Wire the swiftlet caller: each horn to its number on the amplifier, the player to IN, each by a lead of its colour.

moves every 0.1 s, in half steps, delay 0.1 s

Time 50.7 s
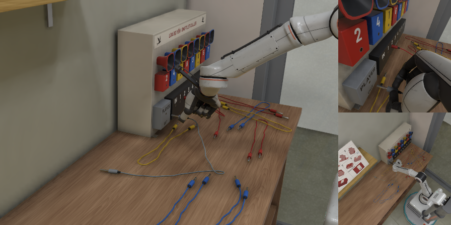C522 R522659611458589517537500593000t525552654i527578657m509564589r485561580l469560572e623551535

R499498498
R499498498
hold
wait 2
R494500505498502501500
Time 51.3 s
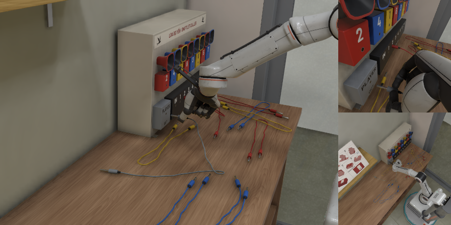C522 R521659611458589517537500593000t525552654i527578657m509564589r485561580l469560572e623551535

R485502511498504501500
R482504513
R483502510500502500500
R485498510
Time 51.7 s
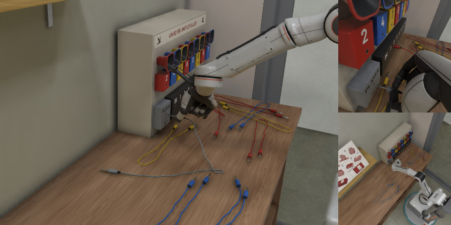C522 R518660613458589517539501592000t525552654i527578657m509564589r485561580l469560572e619553536

R484496508
R489496505
hold
hold
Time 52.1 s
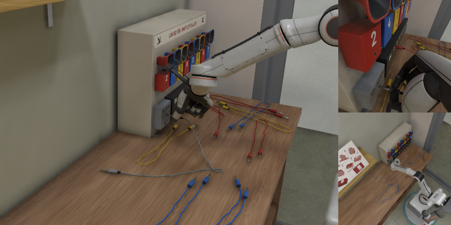C522 R515660614458589517540501592000t524551655i526579657m509564589r485561580l469560572e617555537

hold
Rt503508496i501493496r500501499
Rt502505498i500496498
hold
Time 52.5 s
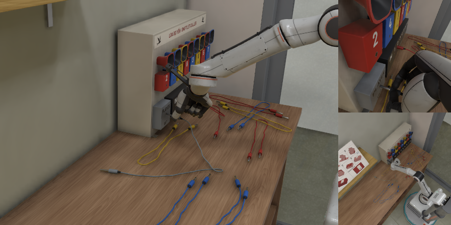C522 R515660614458589518539501592000t525551655i526579657m509564589r485561579l469560572e617554537

R503498501t502505497
hold
hold
hold
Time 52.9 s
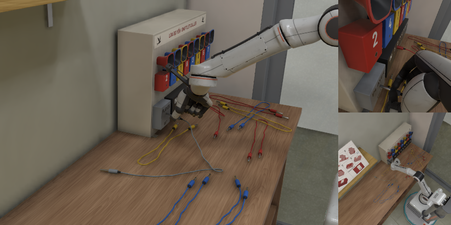C522 R515660614458589518539500592000t526551655i526579657m509564589r486561579l469560572e617554537

hold
hold
hold
R501500497
R501502497
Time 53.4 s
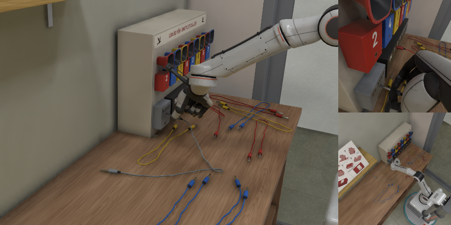C522 R515660614458589518539501592000t527551655i526579657m509564589r486561579l469560572e617554537

R497502499
R496502502
hold
R501498502
